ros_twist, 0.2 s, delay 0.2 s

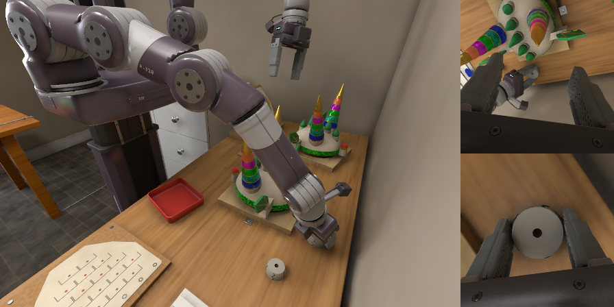R 591 27 782, 20 43 -88, 91 -42 0, 54. L 385 226 1128, 0 -26 -97, 53 82 -22, 70. Base. Camera 606 -400 1251, -48 71 -51, 84 54 -3

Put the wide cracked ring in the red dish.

right_twist: {linear: {x: 0.003, y: 0.001, z: 0.069}, angular: {x: 0.00, y: 0.00, z: 0.00}}
right_gripper: {position: 0.044}
left_twist: {linear: {x: 0.000, y: 0.000, z: 0.000}, angular: {x: 0.00, y: 0.00, z: 0.00}}
left_gripper: {position: 0.070}
cmd_vel: {linear: {x: 0.000, y: 0.000}, angular: {z: 0.00}}
